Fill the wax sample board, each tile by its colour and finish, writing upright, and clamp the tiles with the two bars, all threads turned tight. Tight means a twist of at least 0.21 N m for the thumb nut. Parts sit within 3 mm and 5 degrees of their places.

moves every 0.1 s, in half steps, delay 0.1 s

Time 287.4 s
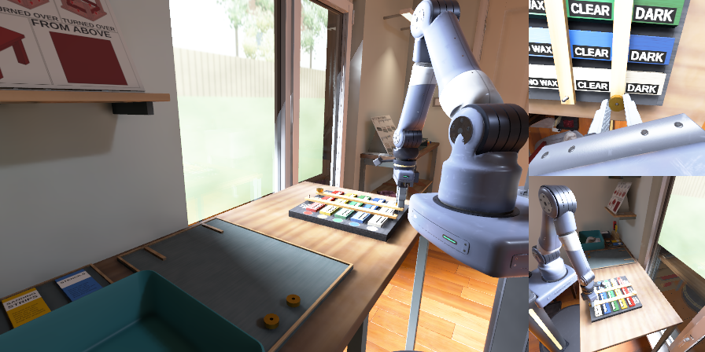C514 R617586480500600500538500592026e619444463

R500498500500604500500
R500498500500606500500
R500498500500604500500
R500498500500606500500
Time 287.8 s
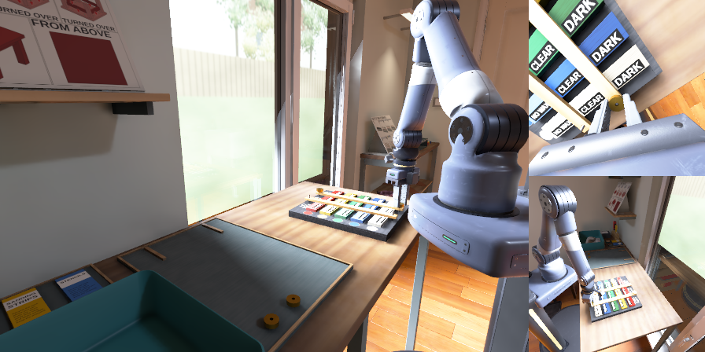C514 R617586480500600500592500540026e619444463

R500498500500608500500
R500498500500604500500
R500498500500600500500
R498498501500588500500
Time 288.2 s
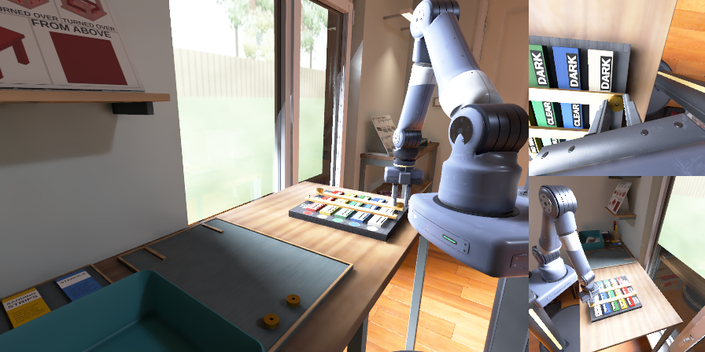C514 R617586480500600500593500464026e619444463

R498498501500568500500
R498498501500538500500
hold
hold
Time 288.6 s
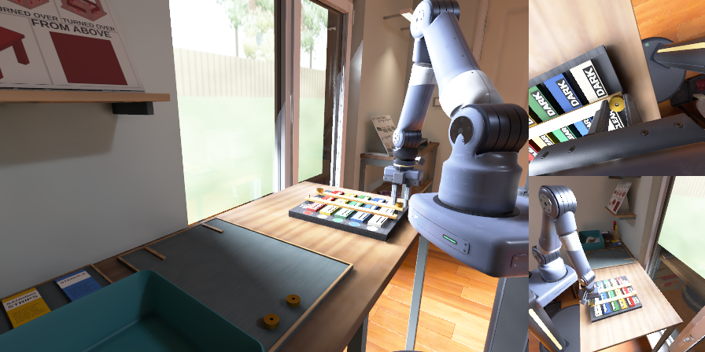C514 R617586480500600500572500430027e619444463

R497498499500502500507
hold
hold
hold
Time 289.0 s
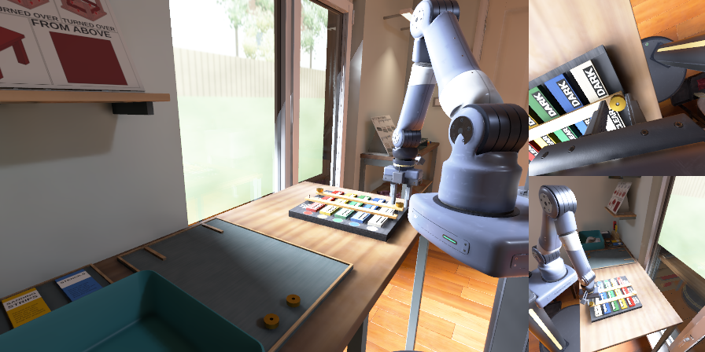C514 R617585481500600500571500429034e618444463

R502500499
hold
hold
R499500498
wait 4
R499500498
hold
hold
hold
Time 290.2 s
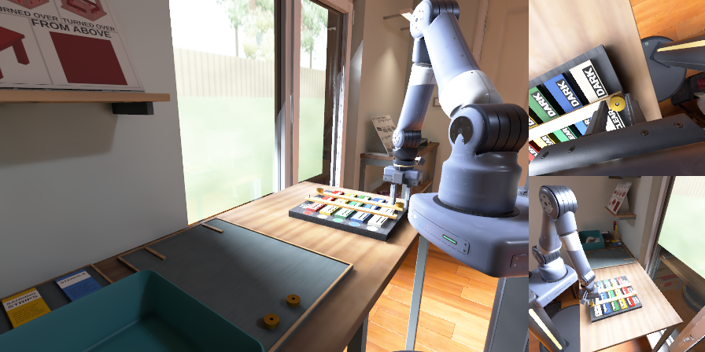C514 R617586480500600500571500429034e618444463

R500494500
R500486500
R501478497
R498474497500498500500
R484480494500486500500
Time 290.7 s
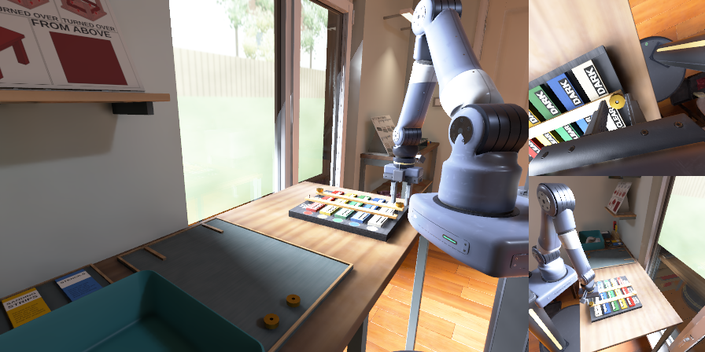C514 R617583480500600500571500429034e619442460

R465490487500470500503
R439496475500448500500
R416500466500428500500
R399500458501410502500
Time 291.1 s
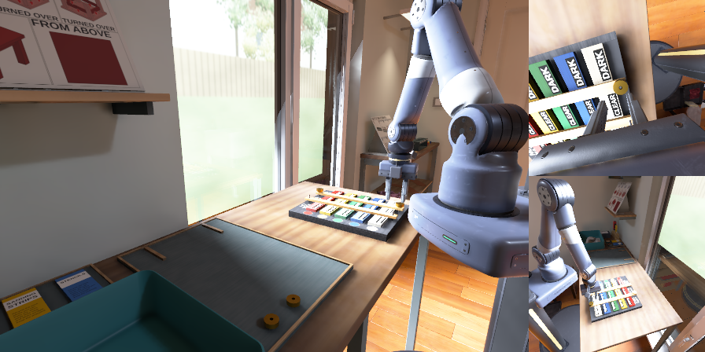C514 R610580477500600500585500447037e613439456

R394500450501402502500
R389498443498400501500
R390498440498398501500
R395500437498398501500
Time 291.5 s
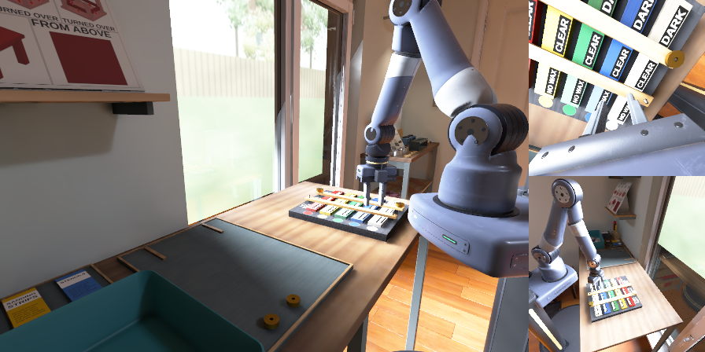C514 R587580467500600500599500516037e597439450

R395500430498396501500
R397500426498398501500
R401500421499398503500
R405500416498398501500
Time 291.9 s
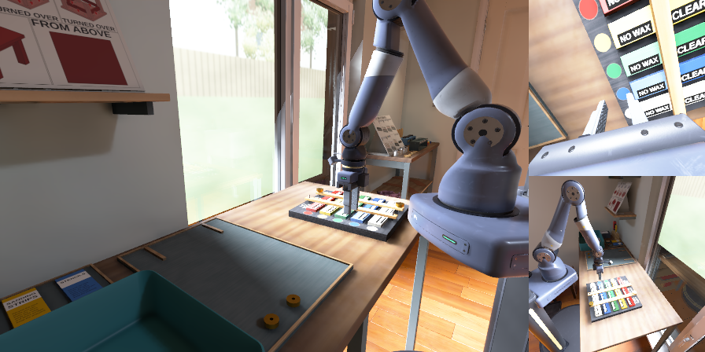C514 R562580450501600500552499585037e578440435

R410500413498396501500
R416500411498398501500
R419498405498396501500
R423500400498398501500
